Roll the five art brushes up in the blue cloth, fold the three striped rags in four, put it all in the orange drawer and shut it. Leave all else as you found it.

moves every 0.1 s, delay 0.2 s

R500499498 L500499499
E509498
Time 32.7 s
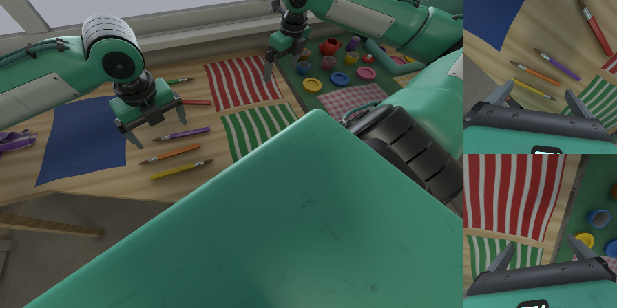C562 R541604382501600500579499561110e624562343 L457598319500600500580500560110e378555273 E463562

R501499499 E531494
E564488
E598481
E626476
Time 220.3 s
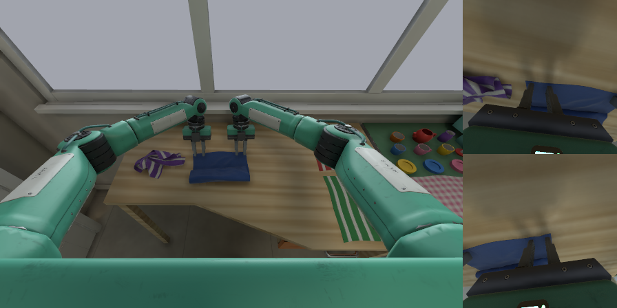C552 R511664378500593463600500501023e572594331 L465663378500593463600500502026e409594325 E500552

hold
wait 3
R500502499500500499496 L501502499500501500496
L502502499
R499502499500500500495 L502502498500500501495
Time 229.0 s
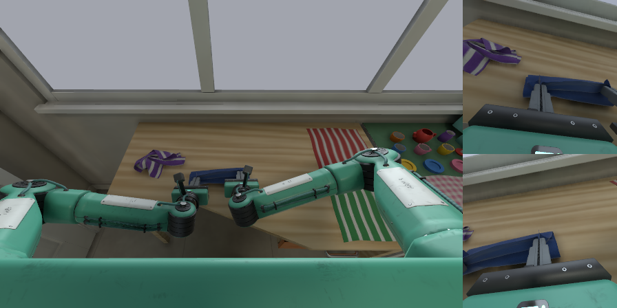C552 R509653347499553585600500501002e598604320 L468653342499553585600499501002e377609297 E500552

R502500498 L499500498
R502499497500501500505 L499500497500500500505
R502500496 L499500495499500500500
R501499494498500500505e500498501 L499499494498500500505
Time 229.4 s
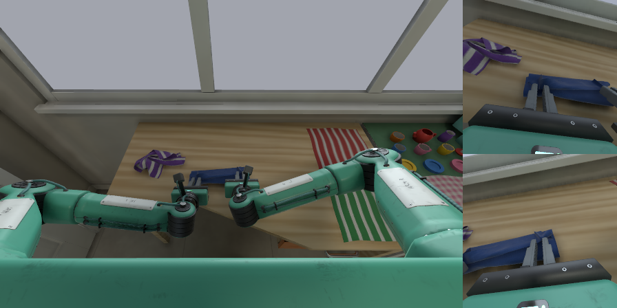C552 R510654346500553585600500501017e598604320 L467654341499553585600499501017e377609297 E500552

R501499491496500500500e501497501 L499499493497500500500
R501499490495500500504 L499499491495500500504
R502500489494500500500 L499499490494500500500
R503499489494500500500 L499499490494500500500
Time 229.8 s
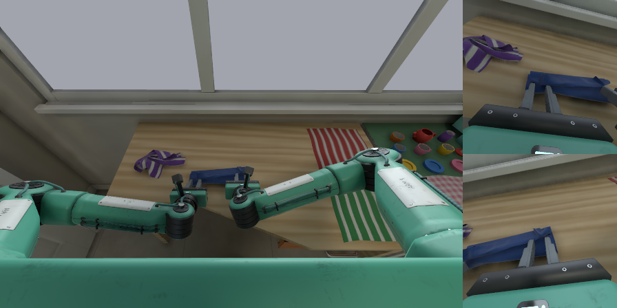C552 R510654343500558582600500500026e598604320 L467654338499558582600499501026e376608296 E500552

R504497489492500500500 L498497492492500500500
R505495490490500500500 L497495492490500500500
R507491491488500500500e510490501 L495491492488500500500e494485505
R509489490485501500500e512487502 L494488492485500500500
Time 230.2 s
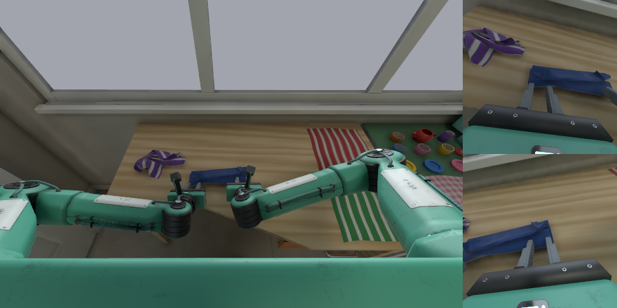C552 R512653339500566575600500501026e601603319 L466653335499566575600499501026e374607296 E500552

R510485490483501500500e513485502 L494485492483500500500
R510484490483500500500 L494484491483500501500
R510482491483500500500 L494483492483500501500
R511483491483500500500 L494483492484500500500
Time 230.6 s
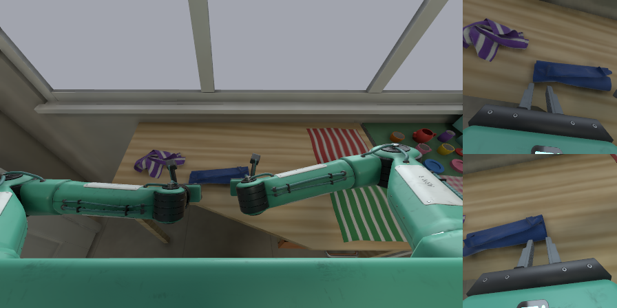C552 R516647335500583556600500501026e606598319 L463647331499583556600500501026e371599298 E500552

R509483492485500500500 L495484493485500500500
R508486493487501500500 L495486494487500500500
R506489495491501500500 L497490495490500500500
R504493497494500500500 L498493496494500500500
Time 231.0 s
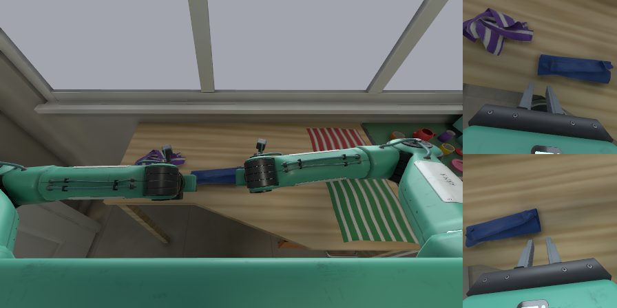C552 R519641333500592540600500501026e611593319 L461641329500592540600500501026e369592300 E500552

R502496498497500500500 L499496498497500500500
hold
hold
hold
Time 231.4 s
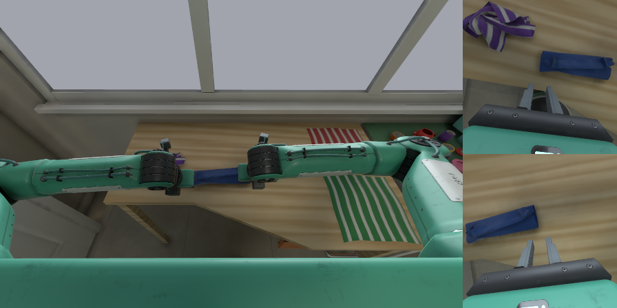C552 R520639332500594534600500501026e612592319 L460639329500594535600500501026e368591300 E500552

R500500500500498500500 L501500500500502500500
R499500501499495500503e502494501 L502500501499505500503
R498501503498492500500 L502500502499508500500
R497501504498491500504 L502500502498509500500
R497501504498490500500 L502501503498511500500
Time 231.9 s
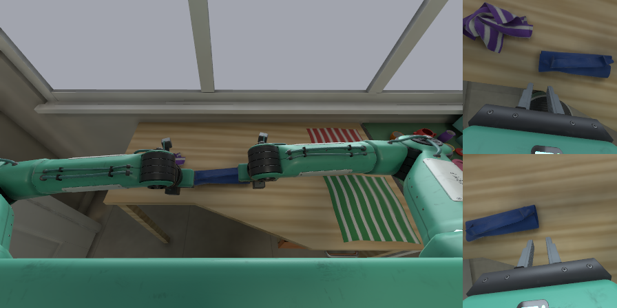C552 R519640333498595533600500509030e613590319 L461640329503594533600500493029e368590300 E500552

R496500504498488500500 L503501504498512501500
R495501505498486500500 L504501504498513501500e498493502
R495502506497485499500 L505501504498514500500e498491502
R495502506497485499500 L504501505497516500500
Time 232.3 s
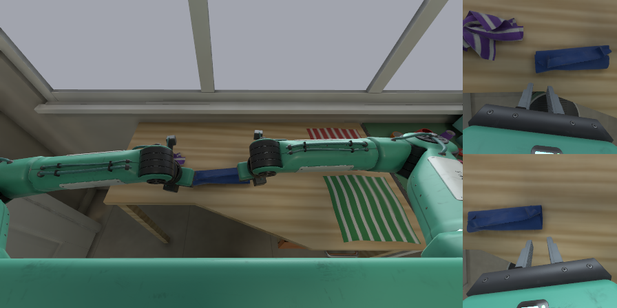C552 R517641335492595529596500527030e614588319 L462641331507595529597500476029e367588300 E500552

R495502506497484500504 L504501504497517500503
R495501507496483500500 L504501505497518500500
R494501507496482500504 L505502505497518500500
R493502507496481500500 L505502506496518501500
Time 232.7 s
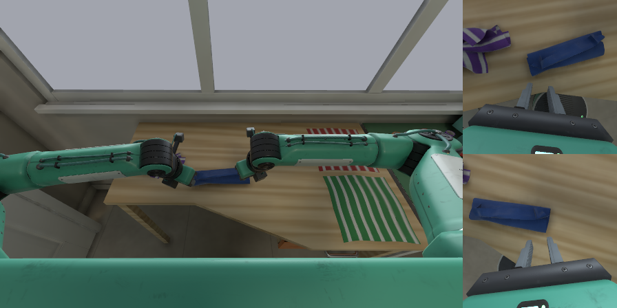C552 R515642338487597521587501548034e614586320 L463642334514597522588498453032e366585300 E500552

R494503507496481500500 L505502506496519501500
R494502508496481499500e495492506 L505501506497519500500
R494502508497481499503e495493506 L505502506497519500503
R493502508497481500500e493494506 L504502506497519500500
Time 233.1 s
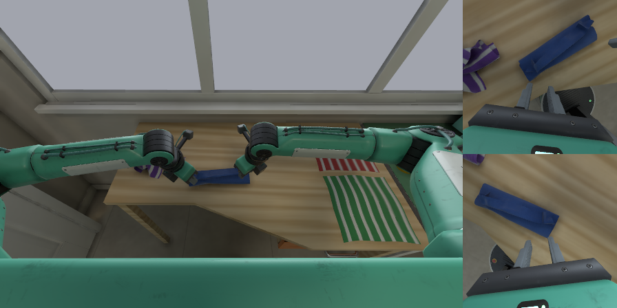C552 R512643342483598512571504571038e613583321 L465643336518598513572496431032e367583302 E500552

R493502507496481500500 L505501506497519501500
R494501508496481500500 L505501506497519501500
R494501507496482500500 L505502506496519500500
R494502507497482500500 L504501505497518500500
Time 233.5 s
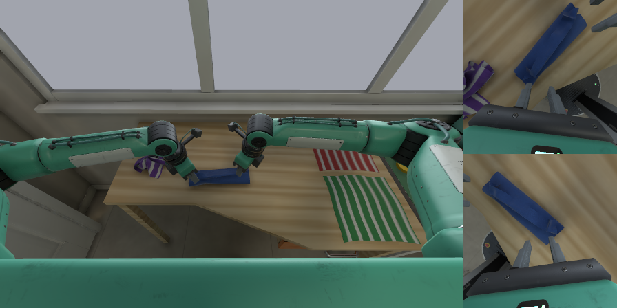C552 R509644345481598502549508587037e610581324 L467644339519598502551492414035e370582305 E500552

R494502507497483499504 L504501505497517500500
R495502506497484499500 L505501505497516501503
R495501506497485500500 L504501505497515501500
R496501505497486500500 L504501504498514501500e510497510
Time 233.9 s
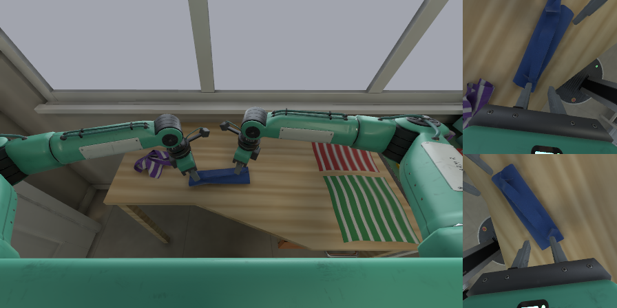C552 R507645348483598492527512596041e605581326 L469645342518598493528488405038e374582309 E500552

R496501505498487500500 L503501503498513500500e509496509
R496500504498488500500 L503501503498512500500
R497500503498490499503 L503500503498510500500
R497500503499492499500 L502500502499508500500
